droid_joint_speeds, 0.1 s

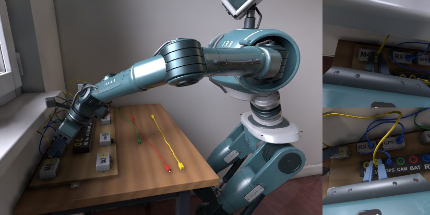R joints 82 -12 -95 43 59 -52 49, 651 134 837, 59 21 -78, 32 -95 -1, 11. L joints 96 38 -118 75 63 -44 65, 679 286 836, 63 10 -77, 15 -99 0, 11. Torso joints 314. Base. Camera 342 861 1155, 2 -95 -30, -100 -2 0

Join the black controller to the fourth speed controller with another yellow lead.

[-0.04, -0.02, -0.01, -0.04, -0.02, 0.03, -0.01, 1.00, -0.03, -0.01, 0.00, -0.01, -0.03, 0.02, 0.02, 1.00, 0.000, 0.000, 0.000, 0.00]
